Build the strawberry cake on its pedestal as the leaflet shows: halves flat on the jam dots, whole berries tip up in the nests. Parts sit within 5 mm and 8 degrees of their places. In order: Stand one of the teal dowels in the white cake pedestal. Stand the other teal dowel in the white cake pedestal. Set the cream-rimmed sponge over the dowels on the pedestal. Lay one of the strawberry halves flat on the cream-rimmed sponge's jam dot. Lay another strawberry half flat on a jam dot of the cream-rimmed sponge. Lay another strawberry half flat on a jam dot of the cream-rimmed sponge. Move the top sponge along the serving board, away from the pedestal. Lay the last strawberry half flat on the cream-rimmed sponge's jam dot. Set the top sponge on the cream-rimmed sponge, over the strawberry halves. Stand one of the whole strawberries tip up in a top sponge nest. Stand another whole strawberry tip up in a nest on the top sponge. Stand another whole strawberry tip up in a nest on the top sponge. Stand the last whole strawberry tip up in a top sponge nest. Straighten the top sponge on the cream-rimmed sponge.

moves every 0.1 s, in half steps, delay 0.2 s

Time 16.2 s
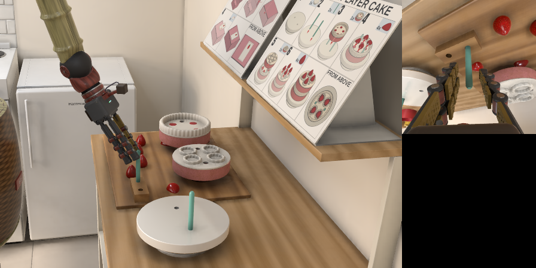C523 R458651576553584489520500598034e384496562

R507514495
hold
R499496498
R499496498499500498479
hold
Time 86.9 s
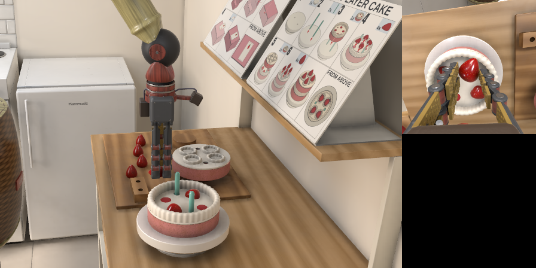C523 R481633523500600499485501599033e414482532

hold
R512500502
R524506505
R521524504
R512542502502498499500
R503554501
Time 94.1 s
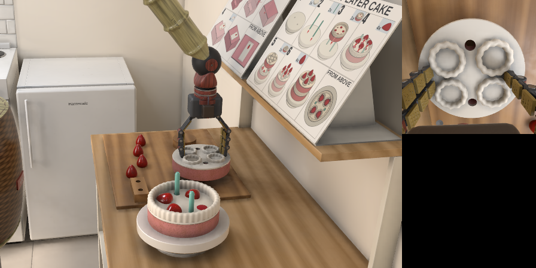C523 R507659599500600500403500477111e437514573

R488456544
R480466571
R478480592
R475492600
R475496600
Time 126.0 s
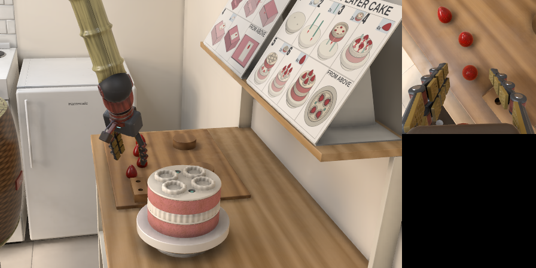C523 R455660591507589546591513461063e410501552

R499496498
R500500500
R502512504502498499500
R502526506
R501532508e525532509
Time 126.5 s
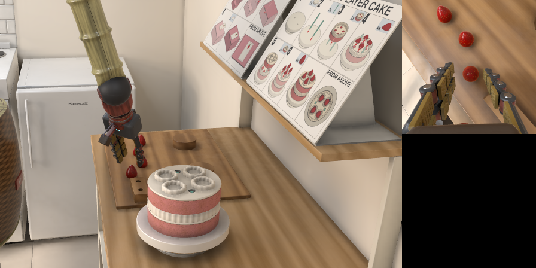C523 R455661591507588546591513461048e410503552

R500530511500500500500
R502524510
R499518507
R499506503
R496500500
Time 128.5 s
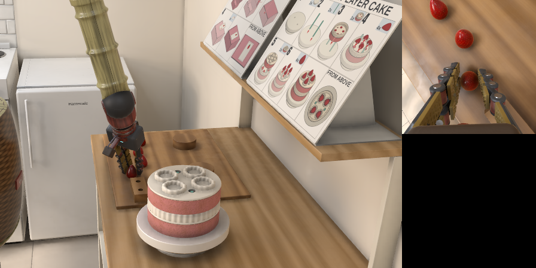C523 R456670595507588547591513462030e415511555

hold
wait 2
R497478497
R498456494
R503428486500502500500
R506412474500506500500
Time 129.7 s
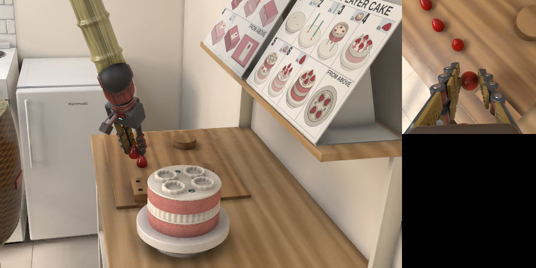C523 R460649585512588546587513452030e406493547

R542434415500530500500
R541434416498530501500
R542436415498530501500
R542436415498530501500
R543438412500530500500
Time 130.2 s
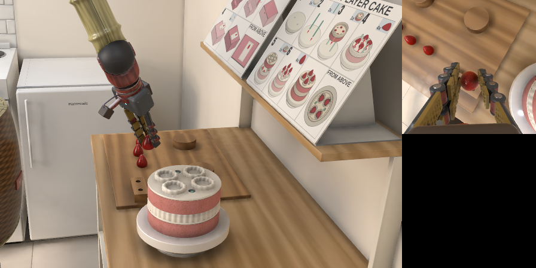C523 R472632563524588541570514429030e399482538

R546446407500530500500
R547456404498532501500
R548470402498532501500
R551482398499530498500
R549494399499530498500
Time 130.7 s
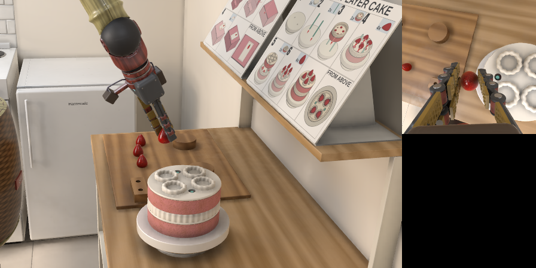C523 R484618540534588533547514413030e396474530

R546498403499528498500
R536500424499522498500
R523498447499514498500
R511496474497508499500
hold
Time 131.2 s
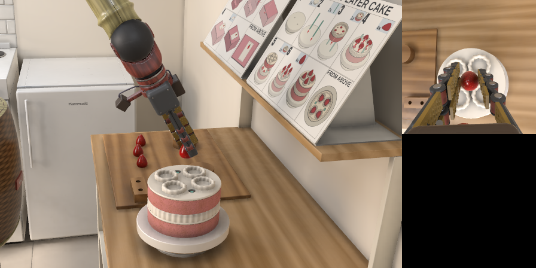C523 R497616515541588524525514404030e401477522

hold
R497498503
hold
hold
hold
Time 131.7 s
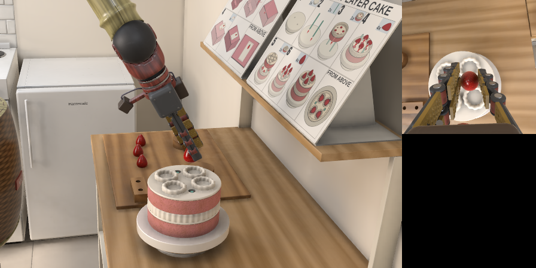C523 R499616511543588521521513403030e402477521

R497496503
hold
hold
R496498502
hold
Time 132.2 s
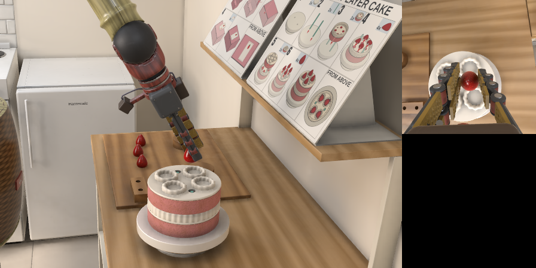C523 R499616512542588521521513403030e402477521

R501504502
R509518507
R518534512
R526542515
R523542514502502499500
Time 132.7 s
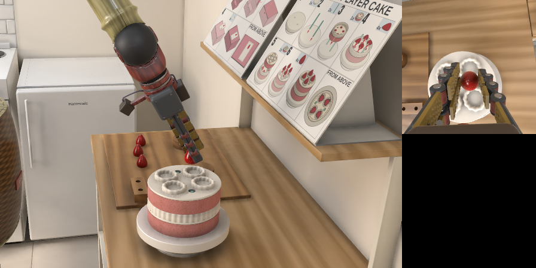C523 R500618512542588522521513403030e404479521

R515532511
R505524507
R502516504
R499514503499500498500
R499516503
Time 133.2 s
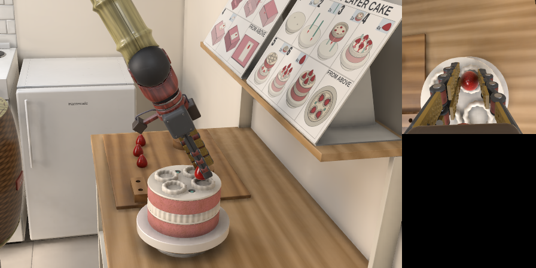C523 R506629515542588522521514403030e412487520

R499512503500500500512
R498504501
hold
hold
R498498501
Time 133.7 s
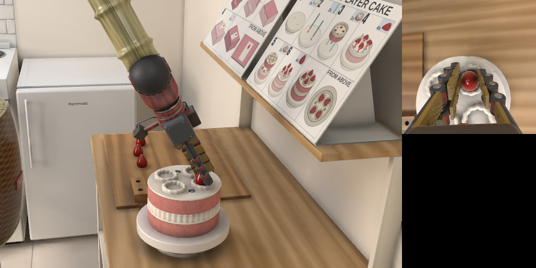C523 R506633515542588522521514403030e413489520

hold
hold
hold
R490478498
R481456495
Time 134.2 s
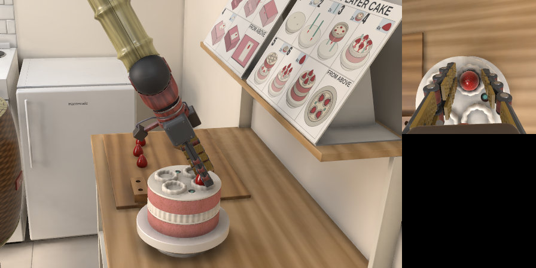C523 R506633515543588522521514403042e413489520

R471430497499498498500
R463424511499494498500
R459444547500488500500
R454476587499482503500
R455496605499478503500
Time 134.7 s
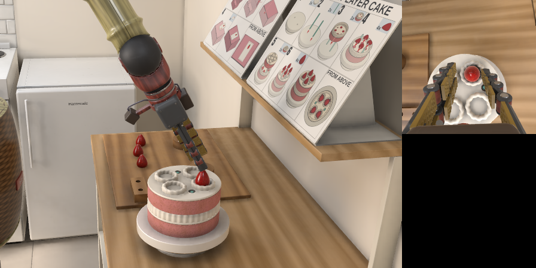C523 R501621515543587522523513404042e404481522

R456504607500476500500
R455512605502474499500
R452520603503474501506
R454530597501474502500
R455540595500474500500
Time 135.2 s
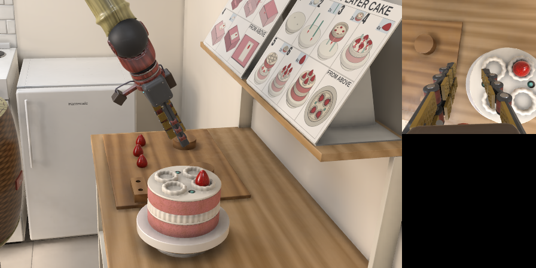C523 R489620541538588529541513410042e397477532

R456546592502476499500
R456546592502476499500
R455546590502474499500
R455548590502474499500
R455548590503474501500
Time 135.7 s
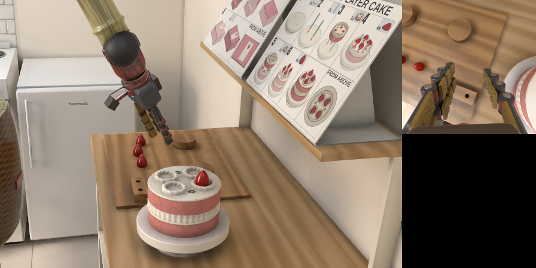C523 R477631566530588537560512421048e397483541

R455546590502472499500
R457548589502472499500
R457550589502474499500
R464556585502478499500
R471562575502482499500
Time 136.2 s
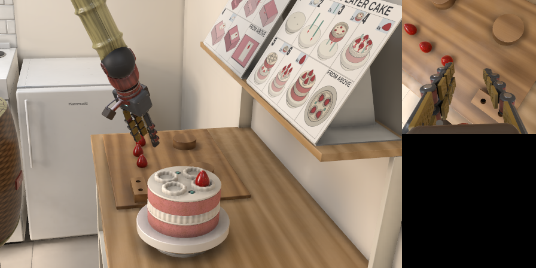C523 R466645591520588543578512438048e399493551

R485556552503488501500
R495544528
R499522509
R498504501
hold
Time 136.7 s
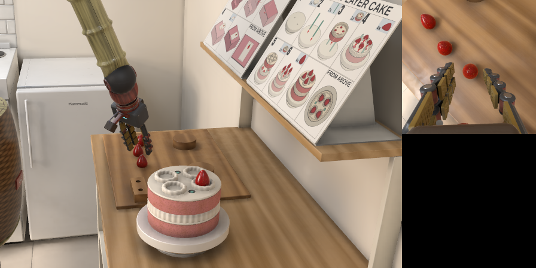C523 R460660608513588545585513449048e404506560

hold
hold
hold
R501496497
R500496496
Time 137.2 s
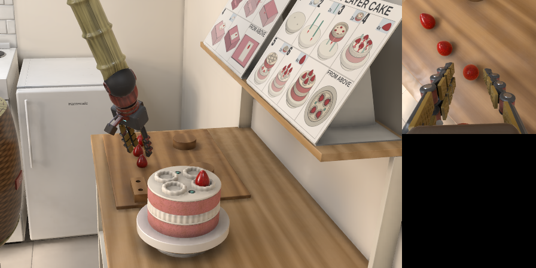C523 R460661609513588546585513449048e404507560

hold
hold
hold
R500510504501498497500
R502524510
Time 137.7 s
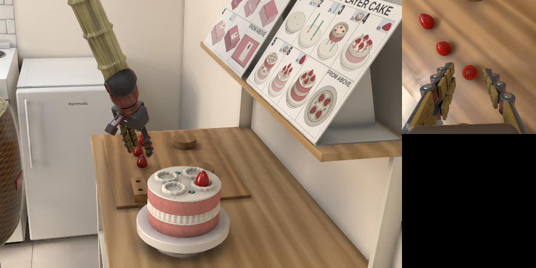C523 R460661608513588546585513449048e404507560

R503532512
R503530512
R500526511
R501518508
hold
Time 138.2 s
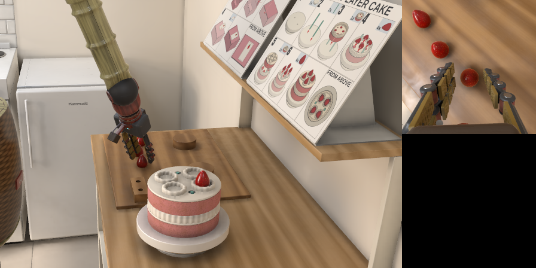C523 R461668612514588546586513450048e406513562

hold
hold
R497498497500500500480
R497498499
hold
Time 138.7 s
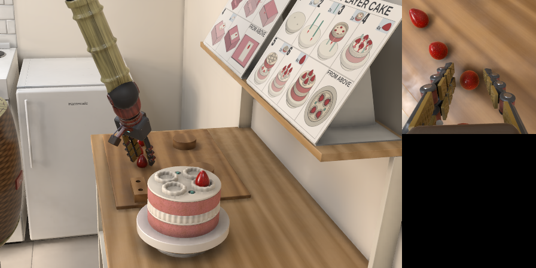C523 R462670612514588546586513450048e407516563

hold
hold
hold
hold
hold
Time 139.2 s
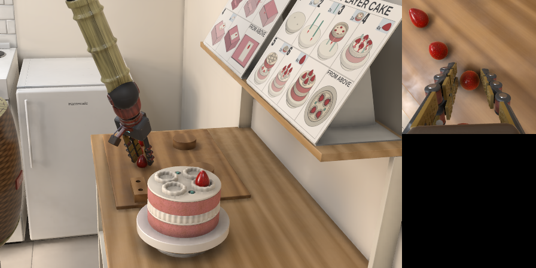C523 R462670613514588546586513450035e407516563

hold
R499496498500500500497
hold
hold
R497496497
hold
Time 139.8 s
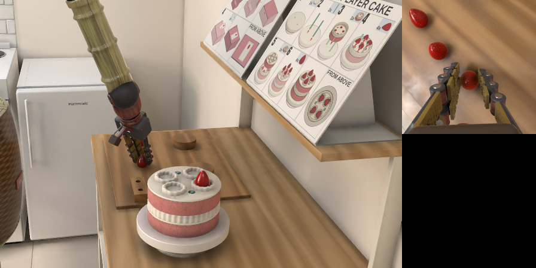C523 R462670613514588546586513450030e407516563

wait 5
R497496497
hold
hold
hold
R497478497
R498456494
R501428487500502500500
R502412473500506500500
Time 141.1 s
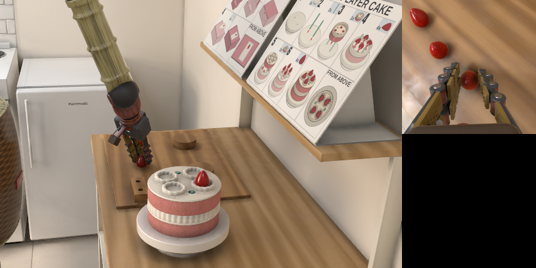C523 R461669612514588546586513450030e406515563

R512412452500514500500
R523422430501520502500
R530430416501526502500
R533434413501528502500
R531436413498528501500
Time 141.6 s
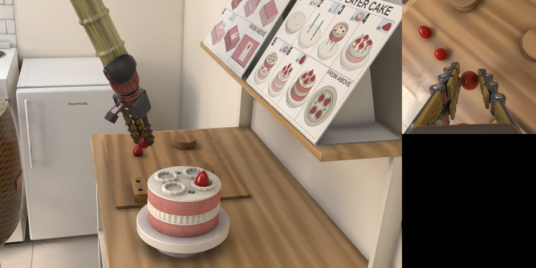C523 R465647600519587544579513441030e398495554

R529436414498528501500
R530434411498528501500
R530434411498528501500
R532436411500530500500
R531438409500530500500
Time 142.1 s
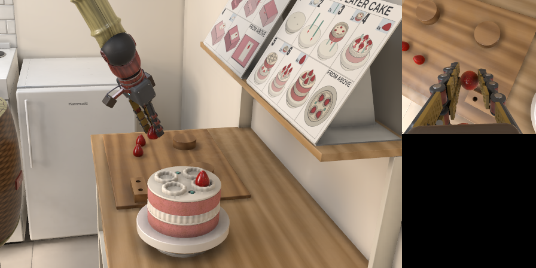C523 R473632580529588539563513424030e393485546

R533446404498530501500
R534456401498530501500
R535472398500530500500
R538486393500532500500
R535494392498530501500
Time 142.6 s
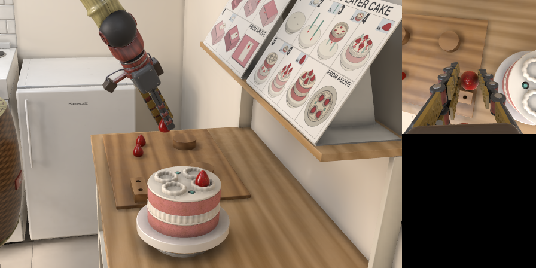C523 R483617556538588530541513410030e389475538

R535498398498528501500
R527500419499524498500
R517500443499516498500
R505498470497508499500
hold
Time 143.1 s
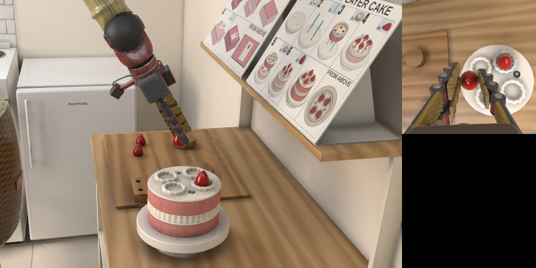C523 R493616530544588520517514402030e394476531

hold
hold
hold
hold
hold
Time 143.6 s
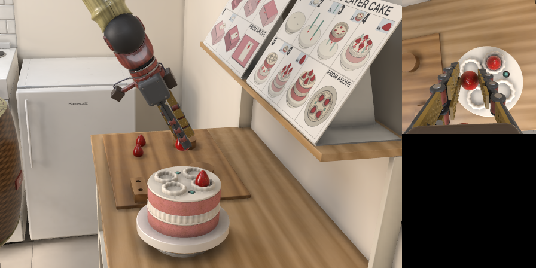C523 R493616526545588517514513402030e394476530

R498498501
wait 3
R503512503
R513528505
R521544509501502502500
R524548510
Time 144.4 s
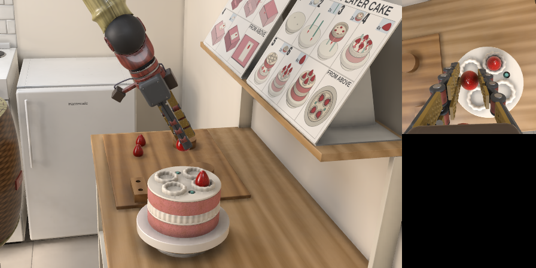C523 R494617527545588517514512402030e395477530

R516542508
R510528504
R503520503
R498516501
R500514500
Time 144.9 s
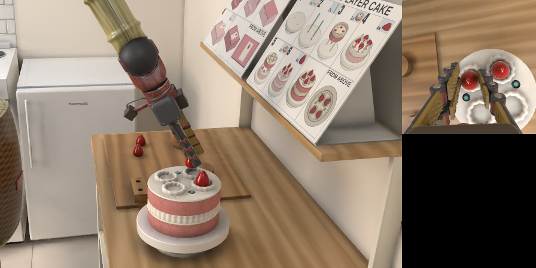C523 R500629529544588517513513402030e404485529

R500514500502500499512
R500510500
hold
Re520490500
hold
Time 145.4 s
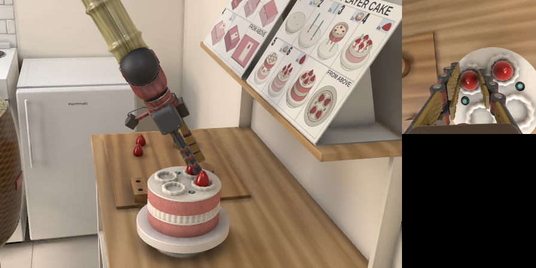C523 R500634529544588518513514402030e406489529

Re518494501
hold
hold
hold
hold
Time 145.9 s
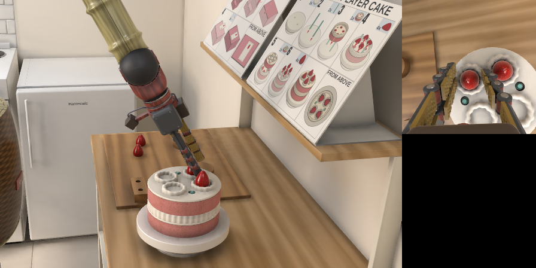C523 R500633529544588518513514402042e407488529

hold
R490480498497500499500
R482460494
R472436496
R465428504500496500500
R463444537500486500500
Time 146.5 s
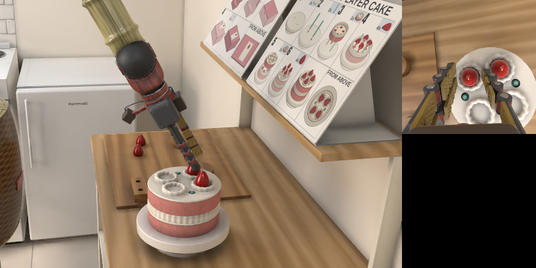C523 R498628528545588517513512402042e404485529

R461470573501478502500
R460490595501474502500e489486531
R462498601500472500500e493494531
R460508601500470500500e497500529
R459514598501470502506e501508528
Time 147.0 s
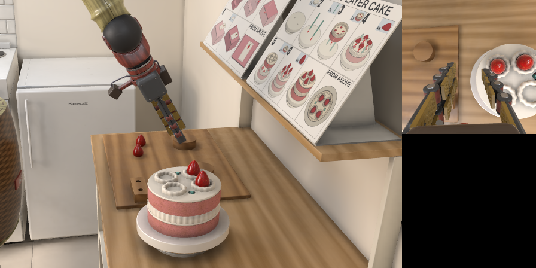C523 R488618544542588524528512405042e394476534

R459522593501470502500
R461530592502470499500
R463536592502470499500
R461540588503470501500
R463542587503470501500
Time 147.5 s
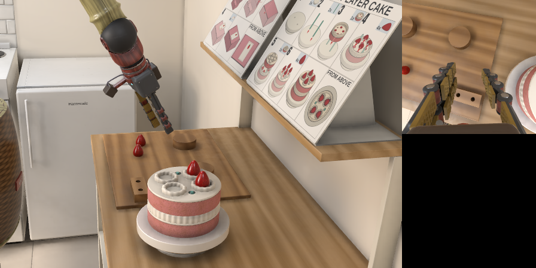C523 R478625570534588533553511416045e392478542

R463544587502470499500
R460544586502470499500
R460542586503472501500
R460542586503472501500
R461542588502470499500e529538542
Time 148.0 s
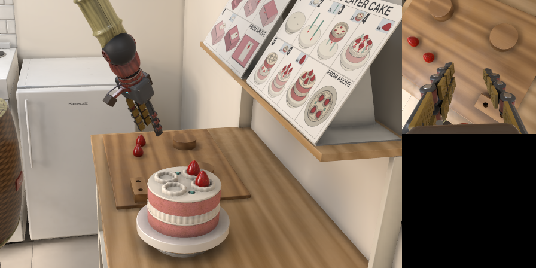C523 R467638596522588542575512435048e396489553

R463542587504470498500
R466544584504472498500
R469554576502476499500
R475558569502482499500
R486552549503490501500
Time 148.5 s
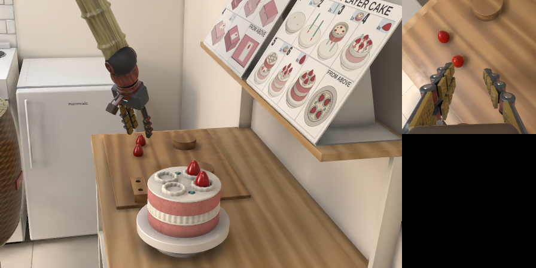C523 R459650618512588546588512455048e400497562

R494538526
R499518509502498499500
R497504499
hold
hold
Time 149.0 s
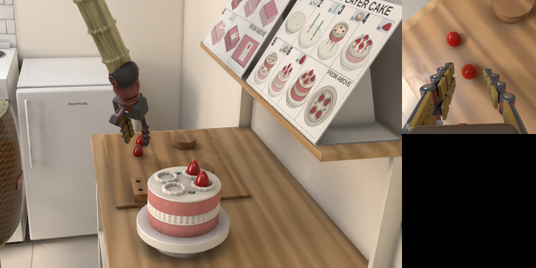C523 R456661627508588547591513461048e404508570

hold
hold
R500510506
R502524514502498499500
R501534517
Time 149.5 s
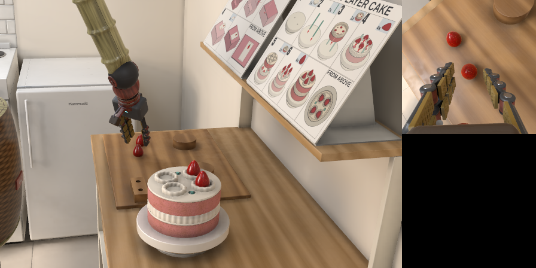C523 R456662628508588547591513461048e405509571

R500534515
R500526511
R499516509
R497506503
hold
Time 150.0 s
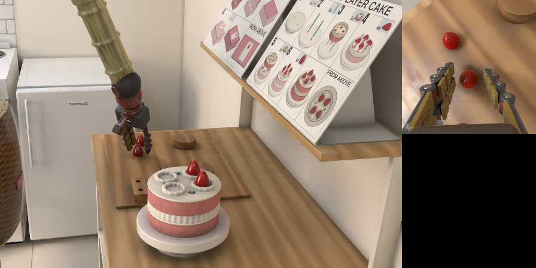C523 R457670632507587548592513462048e407516573

hold
R499496498500500500480
hold
hold
hold
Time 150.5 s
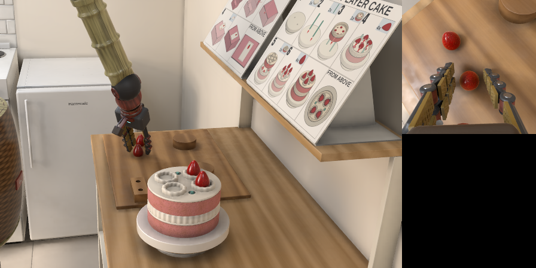C523 R457671632507587548592513462048e407518574

hold
hold
hold
hold
R499496498500500500496
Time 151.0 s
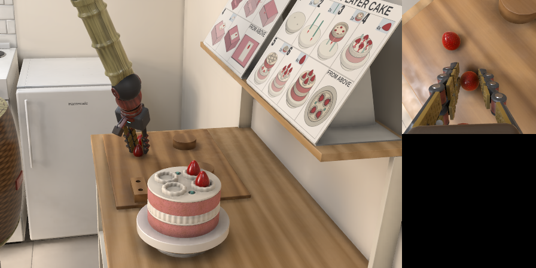C523 R457671632507587548592513462031e407518574

hold
hold
hold
R497496497
hold
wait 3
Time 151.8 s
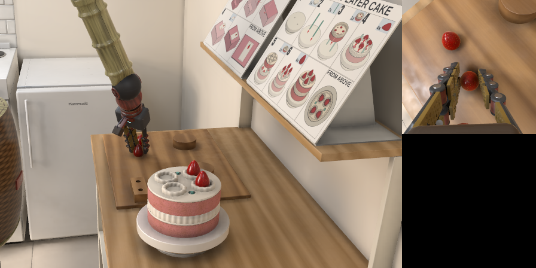C523 R457671632507588548592513462030e407518574

hold
hold
R498496496
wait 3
R497478497
R498458494
R498432486500502500500
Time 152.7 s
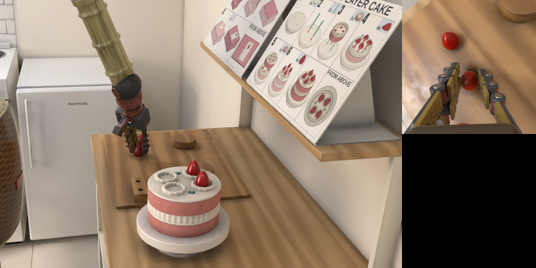C523 R457670632507588548592513462030e407518574

R498418470500504500500
R505420444500510500500
R512438419501518502500
R516450404501522502500
R519456401498522501500
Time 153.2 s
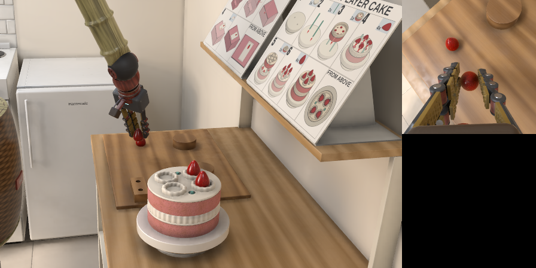C523 R458653624511587548589513457030e401504568

R518458399498524501500
R517458400498526501500
R517456400498526501500
R517456400498526501500
R518456399498528501500
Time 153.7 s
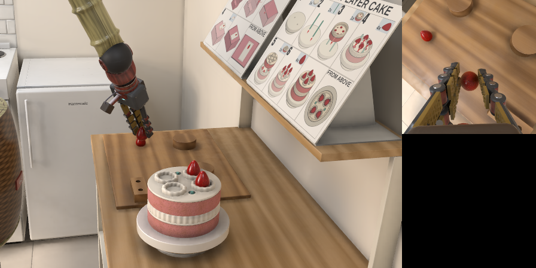C523 R464641598521587545577513438030e395493553

R518458399498528501500
R518456399498526501500
R518458399498526501500
R518458399498528501500
R518456399500528500500
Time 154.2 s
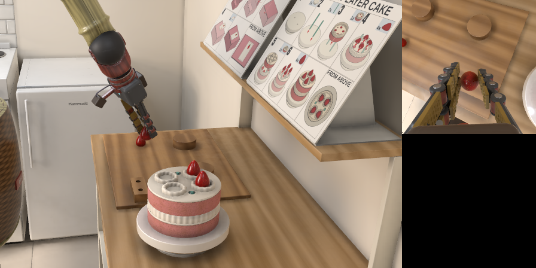C523 R469630571531587538560513421030e388484543

R518456397500528500500
R517460395498530501500
R519468395498530501500
R519476395498528501500
R518484393498528501500
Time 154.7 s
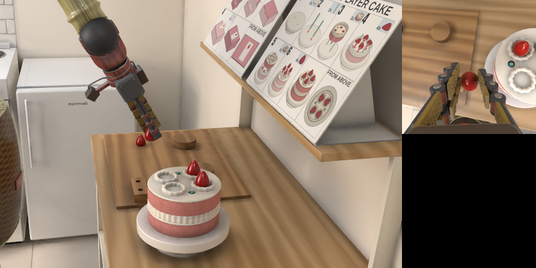C523 R474619545539587529538514408030e382477535

R519490390498528501500
R517498391497528499500
R518500397497526499500
R512500419498520501500
R509500444500514500500
